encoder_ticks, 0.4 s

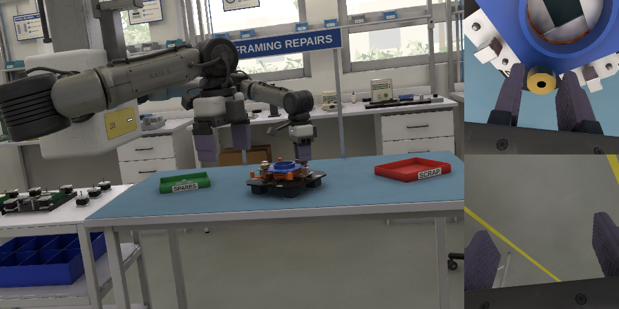R joints 89 70 -81 108 92 -98 66, 470 -400 257, 0 0 -100, 47 88 0, 94. L joints 82 42 -95 89 85 -80 68, 575 244 103, 0 0 -100, -34 94 0, 34. Torso joints 372. Base. Camera 677 -1312 412, -21 96 -18, 98 19 -12
3063,2844,1128,3277,3100,934,2803,94,2984,2522,967,3057,3010,1138,2821,34,372,0,0,2048

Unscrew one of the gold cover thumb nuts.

3065,2844,1129,3277,3101,932,2803,94,3002,2521,943,3058,3023,1152,2229,34,370,0,0,2048
